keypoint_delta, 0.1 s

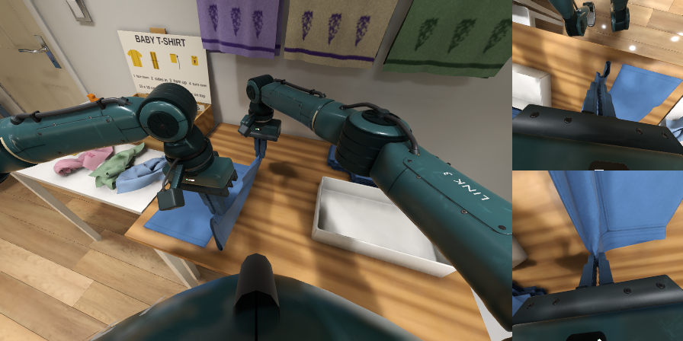R 14 415 494, 0 100 -2, -95 1 31, 6. L -78 334 227, 17 99 -4, -93 17 31, 5. Base. Head 0 45. Camera 1292, 0 71 71, 100 0 0

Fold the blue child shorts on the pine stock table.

R500500500505500499496500502 L500500500504499498496501501 B500500500
